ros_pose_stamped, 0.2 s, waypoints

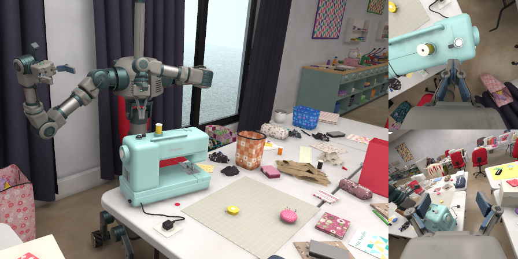R 357 -477 550, 89 45 -7, 42 -87 -27, 96. L 391 -172 371, 27 -9 -96, -32 -95 0, 0. Base. Camera 1610 -759 793, -77 55 -33, 56 83 7
right_pose: {position: {x: 0.3567, y: -0.4766, z: 0.5501}, orientation: {x: -0.728, y: -0.074, z: -0.635, w: 0.246}}
right_gripper: {position: 0.0960}
left_pose: {position: {x: 0.3909, y: -0.1720, z: 0.3713}, orientation: {x: 0.977, y: -0.161, z: 0.141, w: 0.025}}
left_gripper: {position: 0.0000}
base: {forward: 0.0000, left: 0.0000, turn_left: 0.000}

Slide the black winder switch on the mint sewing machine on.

right_pose: {position: {x: 0.3570, y: -0.4766, z: 0.5502}, orientation: {x: -0.728, y: -0.074, z: -0.636, w: 0.246}}
left_pose: {position: {x: 0.3744, y: -0.1608, z: 0.3813}, orientation: {x: 0.975, y: -0.165, z: 0.146, w: 0.025}}
left_gripper: {position: 0.0400}
base: {forward: 0.0000, left: -0.0006, turn_left: 0.000}
